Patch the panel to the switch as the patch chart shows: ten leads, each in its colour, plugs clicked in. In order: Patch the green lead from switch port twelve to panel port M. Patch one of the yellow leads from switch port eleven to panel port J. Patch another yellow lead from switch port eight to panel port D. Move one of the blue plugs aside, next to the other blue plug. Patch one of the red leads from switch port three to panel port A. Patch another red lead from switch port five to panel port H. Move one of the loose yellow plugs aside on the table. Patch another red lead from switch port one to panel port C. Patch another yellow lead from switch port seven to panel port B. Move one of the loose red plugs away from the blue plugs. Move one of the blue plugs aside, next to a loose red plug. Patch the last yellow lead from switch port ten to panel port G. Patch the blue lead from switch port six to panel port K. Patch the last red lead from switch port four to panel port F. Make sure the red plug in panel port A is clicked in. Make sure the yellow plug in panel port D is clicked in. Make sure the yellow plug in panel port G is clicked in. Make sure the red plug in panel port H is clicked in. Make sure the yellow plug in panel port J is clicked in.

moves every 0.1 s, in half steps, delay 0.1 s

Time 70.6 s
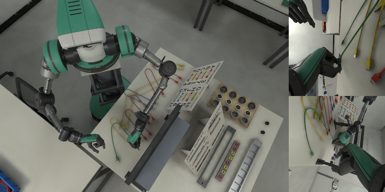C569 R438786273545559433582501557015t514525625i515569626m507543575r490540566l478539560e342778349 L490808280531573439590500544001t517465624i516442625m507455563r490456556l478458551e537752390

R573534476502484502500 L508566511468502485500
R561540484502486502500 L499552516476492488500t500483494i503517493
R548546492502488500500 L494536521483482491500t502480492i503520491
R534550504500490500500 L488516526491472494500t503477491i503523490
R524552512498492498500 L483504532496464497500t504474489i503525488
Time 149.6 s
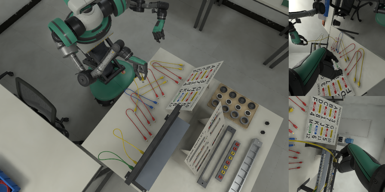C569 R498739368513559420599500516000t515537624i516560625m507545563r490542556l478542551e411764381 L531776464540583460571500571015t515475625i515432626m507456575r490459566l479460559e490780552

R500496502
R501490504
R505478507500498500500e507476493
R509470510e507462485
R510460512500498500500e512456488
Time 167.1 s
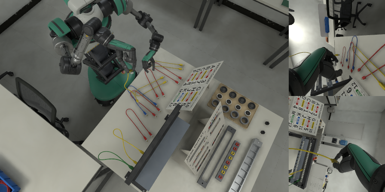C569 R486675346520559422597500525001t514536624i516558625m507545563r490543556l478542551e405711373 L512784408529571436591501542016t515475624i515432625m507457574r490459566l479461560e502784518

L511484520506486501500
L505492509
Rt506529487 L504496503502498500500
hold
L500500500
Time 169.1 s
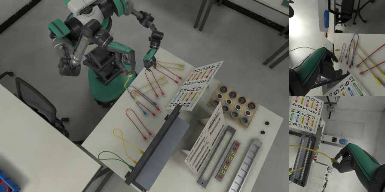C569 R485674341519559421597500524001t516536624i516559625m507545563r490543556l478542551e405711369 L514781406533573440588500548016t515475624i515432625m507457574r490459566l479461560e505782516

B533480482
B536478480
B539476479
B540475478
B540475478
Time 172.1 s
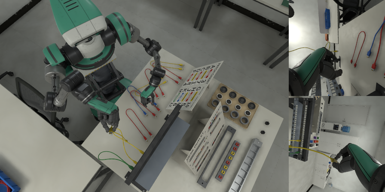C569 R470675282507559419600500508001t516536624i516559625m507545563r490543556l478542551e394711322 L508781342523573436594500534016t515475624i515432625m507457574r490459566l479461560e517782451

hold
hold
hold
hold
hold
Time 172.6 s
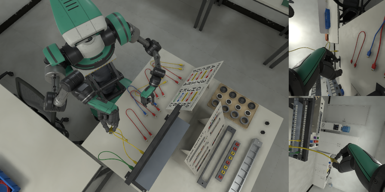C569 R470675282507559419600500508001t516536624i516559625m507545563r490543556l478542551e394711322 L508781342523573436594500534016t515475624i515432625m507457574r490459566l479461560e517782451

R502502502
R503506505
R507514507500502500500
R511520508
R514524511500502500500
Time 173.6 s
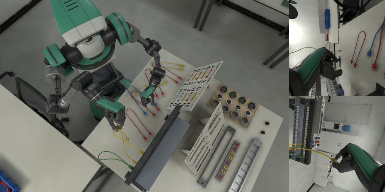C569 R475684286504559419600500506001t516536624i516559625m507545563r490543556l478542551e395716321 L508781342523573436594500534016t515475624i515432625m507457574r490459566l479461560e517782451

R516528513
R514526512500502500500
R511520510
R509514508500502500500
R506510503
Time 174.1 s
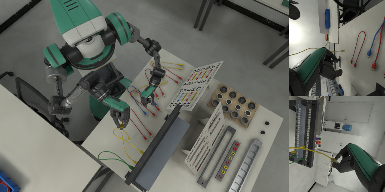C569 R478691289503559419600500503001t516536624i516559625m507545563r490543556l478542551e396720321 L508781342523573436594500534016t515475624i515432625m507457574r490459566l479461560e517782451

R502512502
R500522502
R498536500
R498552500
R498562500
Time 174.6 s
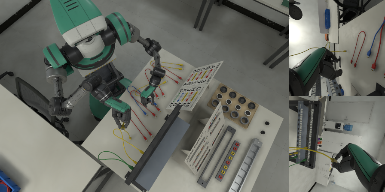C569 R479697290502559419600500503001t516536624i516559625m507545563r490543556l478542551e395723320 L508781342523573436594500534016t515475624i515432625m507457574r490459566l479461560e517782451

R500560500
R500552500
R500538502
R500530502
R500522500
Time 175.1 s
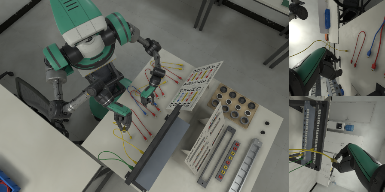C569 R478709290502559419600500503001t516536624i516559625m507545563r490543556l478542551e391733318 L508781342523574436594500534016t515475624i515432625m507456574r490459566l479461560e517782451

R500522500
R500520500
R500522500
R498524502
R497526506
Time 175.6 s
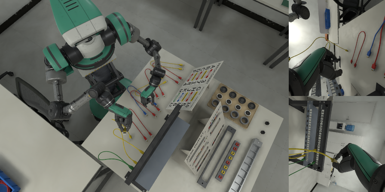C569 R479715290502559419600500503001t516536624i516559625m507545563r490543556l478542551e390736318 L508781342523573436594500534016t515475624i515432625m507457574r490459566l479461560e517782451

R491536517
R487550530
R478566547500502500500e466536498
R472576560
R469582568
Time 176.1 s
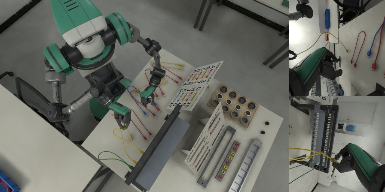C569 R475727297502559419600500503001t516536624i516559625m507545563r490543556l478542551e385743318 L508781342523574436594500534016t515475624i515432625m507457574r490459566l479461560e517782451

R468586570
R471592562
R476596549
R483602528
R490608511
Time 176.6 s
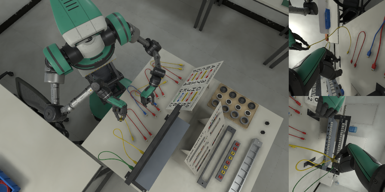C569 R468750312502559419600500503001t516536624i516559625m507545563r490543556l478542551e375755320 L508781342523573436594500534016t515475624i515432625m507456574r490459566l479461560e517782451

R495614495
R498616486
R501618482e458532521
R501618482
R501616482
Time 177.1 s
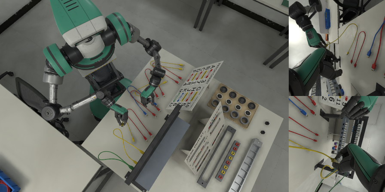C569 R468779310502559419600500502001t516536624i516559625m507545563r490543556l478542551e364766325 L508781342523573436594500534016t515475624i515432625m507456574r490459566l479461560e517782451

R503616482
R509616481
R513608480
R510570487
R503528494t503530486i505472486
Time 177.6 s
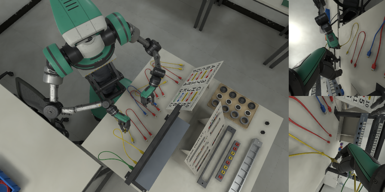C569 R469807305502559419600501502001t516536624i516559625m507545563r490543556l478542551e361774332 L508781342523574436594500534016t515475624i515432625m507457574r490459566l479461560e517782451

hold
hold
hold
hold
hold
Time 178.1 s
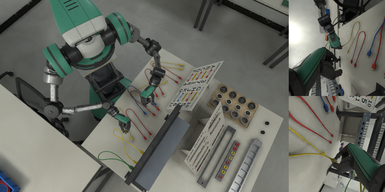C569 R469809305502559419600500503000t515536624i517559625m507545563r490543556l478542551e361775332 L508781342523573436594500534016t515475624i515432625m507457574r490459566l479461560e517782451

R500496498
hold
hold
hold
R503532492e504504503 L495506493
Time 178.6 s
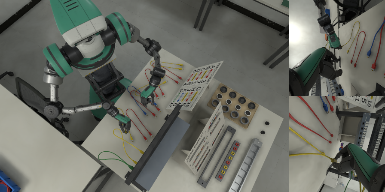C569 R469808304502559419600500503000t515536624i517559625m507545563r490543556l478542551e361775332 L508781342523573436594500534016t515475624i515432625m507456574r490459566l479461560e517782451

R503562482e503510507 L486516484498500500500
R493566479 L475532467494502499500
R481542483 L463548453492504497500
R466518486 L453560440490504496500
R458506487t505529486 L447568430490504496500
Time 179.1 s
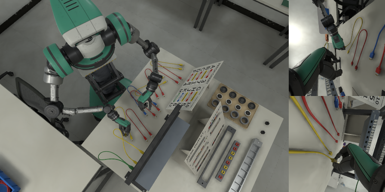C569 R468819301502559419600500503000t515537624i517559625m507545563r490543556l478542551e360776334 L503788335523571433595500533016t515475624i515432625m507457574r490459566l479461560e514785449

R455500489 L443572428488504496500
R455500489 L443574426488504496500
R455498489 L443574426488504496500
R455500489 L445572428488504496500
R459500489 L448566435488504498500
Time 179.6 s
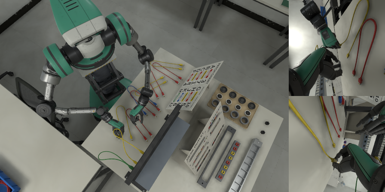C569 R456820298502559420600500503000t516537624i517559625m507545563r490543556l478542551e350773334 L489806316522564427596500529016t515475624i515432625m507457574r490459566l479461560e504791438

R465500490 L455558444490504498500
R477500494 L468542458
R486500498 L480526474496502497500e477506480
R492500499 L492510489496500499500
L496502497498500500500
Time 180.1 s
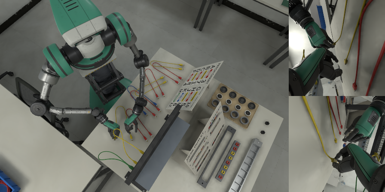C569 R450820296502559420600500503000t516537624i517559625m507545563r490543556l478542551e343769335 L480818305522560423596500527016t515475624i515432625m507456574r490459566l479461560e496793430

R500498500 L500498500
hold
L500500500
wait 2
L499504496
L496510489
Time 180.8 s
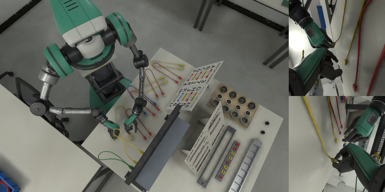C569 R450820296502559420600500503000t516537624i517559625m507545563r490543556l478542551e343769335 L480818305522559422596500527016t515475624i515432625m507456574r490459566l479461560e495794430

L491518480500498500500e498494486
L486524475e505488481
L486528475498498500500e511484480
L489528478498498500500e511486480
Rt506529487 L494526485e504492487
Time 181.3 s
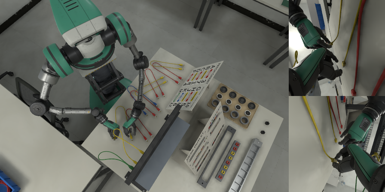C569 R450820296502559420600500503000t516537624i517559625m507545563r490543556l478542551e343769335 L477822300523559422596500528016t515475624i515432625m507456574r490459566l479461560e495792426

L497524493
L498518498
L498512500
hold
Rt502530486 L500502500
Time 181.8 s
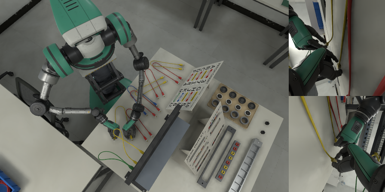C569 R450820296502559420600500503001t519536624i517559625m507545563r490543556l478542551e343769335 L477828298523558422596500529016t515475624i515432625m507457574r490459566l479461560e495791424

L500502500t501497500i500501500
Lt501495500i500503500
hold
Lt501495500i500504500
Lt501495500i501504500
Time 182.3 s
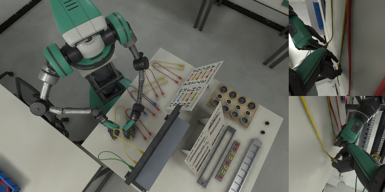C569 R450820296502559420600500503000t518536624i517559625m507545563r490543556l478542551e343769335 L476828298523558422596500529012t514472624i515433625m507457574r490459566l479461560e495791424

Li501505500
Lt501495500i501505500
Lt501495500i501506500
Li501506500
Lt500495500i501507500
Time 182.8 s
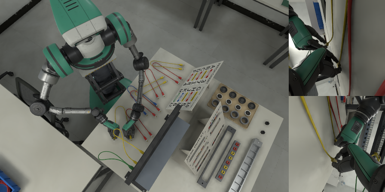C569 R449820296502559420600500503000t518536624i517559625m507545563r490543556l478542551e343769335 L476828298523558422596500529005t515466625i515436626m507457574r490459566l479461560e495791423

Lt500498499i500505499
Rt501529487 Lt501493498i502510497m500500499r500500499l500500499
Lt502486495i503516494m500500497r500500497l500500497
Lt502481493i504521492
L502502500m500500497r500500497l501500497
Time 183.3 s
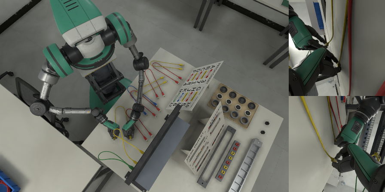C569 R449820296502559420600500503000t517536624i517559625m507545563r490543556l478542551e343769335 L476828298523558422596500529001t515464624i515439626m507456573r490459565l479461559e495791423

L502496502m500500497r500500497l501499497
L502488502m500500497
L502472502t502482493m500500497r500500497l500500498
L500458500t502487496i501515495m500500497r500500497l500500498
L500460500500498500500t501492498i500510497m500500497l500500498
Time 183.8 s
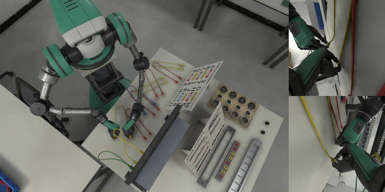C569 R450820296502559420600500503000t517536624i517559625m507545563r490543556l478542551e343769335 L476825298523559422596500529000t515463624i517440626m507456568r490460561l479460555e496791424

L500472500m500500497r500499497l500499498
Lm500500497
Lt502491497l500499499
L500500500
Lm500499499r499499499l500499499
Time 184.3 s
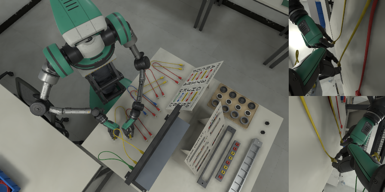C569 R450820296502559420600500503000t517536624i517559625m507545563r490543556l478542551e343769335 L477820298524559423596500530001t515464625i516440626m507456564r490459557l479459552e497790424

hold
hold
R500506500
R500514500
R500524500498500500500
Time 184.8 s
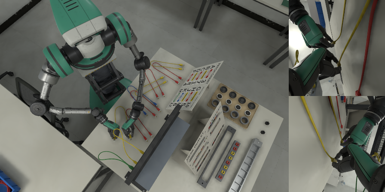C569 R450820296502559420600500503000t517536624i517559625m507545563r490543556l478542551e343769335 L477820298524559423596500529002t516464624i516440626m507455563r490458556l478458551e497790424

R500532500
R500530502
R500522502t501523491i503478490
Rt501508498i501492498
Rt501499500i499500500
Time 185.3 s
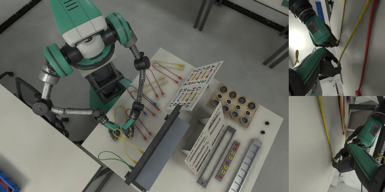C569 R450826296502558419600500503001t516536624i518559625m507545563r490543556l478542551e344772336 L476820298524559423596500529002t516464624i516440626m507455563r490458556l478458551e497790424

R498504502t501499500i499501500
Rt501499500i499502500
Rt501499499i500502499
Rt501493499i500506499m500499502r500499501l500499501
Rt499490500i499508500m500499506r500497503
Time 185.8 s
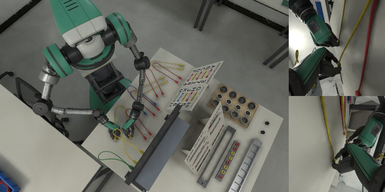C569 R450827296502559419600500503005t517533624i516562625m507545563r490543556l478542551e344772337 L476820298524559423596500529002t516464624i516440626m507455563r490458556l478458551e497790424

Rt499492500m500498507r500500505l500499504
Rt499497500i499502500m499499507r500499504l500499503
R500498500t499500500i499500500m499500506r500500507l501499506
R500492502r500499505
R499484506r500500504l501499504e497490493
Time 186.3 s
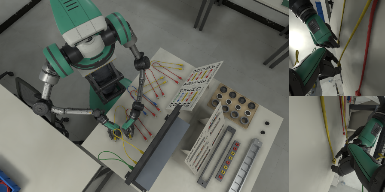C569 R450827296502559419600500503016t516525624i515569625m506543572r490540563l478540556e344772337 L476820298524559423596500529002t516464624i516440626m507455563r490458556l478458551e497790424

R500472510i500499500r500500502l500500502e495486491
R500464514e495486493
R500466512l500500501e495488495
R498476510m500500501
hold
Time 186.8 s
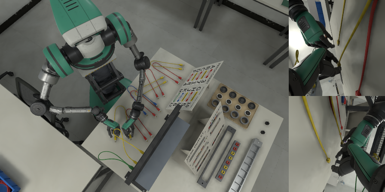C569 R449820299502559419600500503016t515525624i515569625m506543573r490540566l479539559e343769335 L477819298524559423596500529002t516464624i516440626m507455563r490458556l478458551e497790424

R500496502
hold
R502498500
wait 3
R501506496500498500500
R499512492500494500500 Lt500491497r500499500
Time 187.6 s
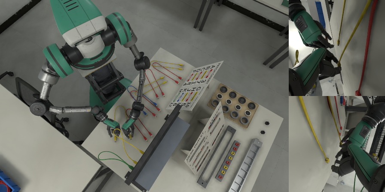C569 R450819299502559419600500503016t515525624i515569625m506543574r490540566l479539560e342769335 L476820298524559423596500529002t516464624i516440626m507455563r490458556l478458551e497790424

R500524488502492500500
R500530486502490498500
R500532488502492498500
R499526494500494500500
R500520498
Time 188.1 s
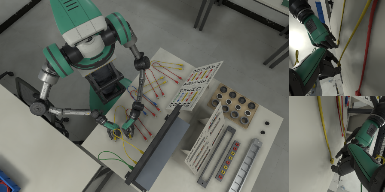C569 R450825296508560420600500509016t515525624i515569625m506543574r490540566l479539560e342769335 L476820298524559423596500529002t515464624i516440626m507455563r490457556l478458551e497790424

R500512500
R500506500
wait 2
Rt501502500i500498500
Rt501505500i500496500
hold
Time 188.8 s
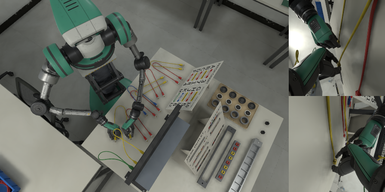C569 R450828296508559420599500510015t514526624i515568625m506543574r490540566l479539560e342770336 L476820298524559423596500529002t515464624i516440626m507455563r490457556l478458551e497790424

Rt501505500i500495500
Rt501504500i500495500
Rt501504500i501495500
Rt501504500i501494500
Rt501505500i501493500
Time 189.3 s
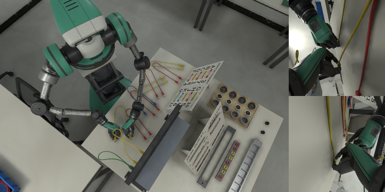C569 R450828296508559420599500510007t514532624i515564626m506543574r490540566l479539560e342770336 L476820298524559423596500529002t515464624i516440626m507455563r490457556l478458551e497790424

Ri501493500
Rt500505500i501492499
Rt501504499i501492498
Rt501511496i502486495m500500497r500500498l500500498
Rt502517493i503480492r500500497l501500497
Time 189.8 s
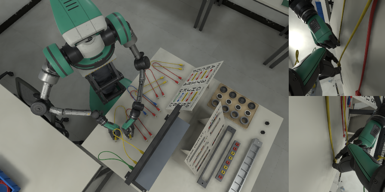C569 R450827296508559420599500510002t515535625i515560627m506543574r490540566l479539560e342770336 L477820298524559423596500529002t515464624i516440626m507455563r490457556l478458551e497790424

Rt503519493i504480492m500500497
R498500500t502519493i504479492m500500497r500500497l501501497
R498494500m500500497r500500497
R498488502m500500497l500500498
R500472500500500500500m500500497r500500497l500500498
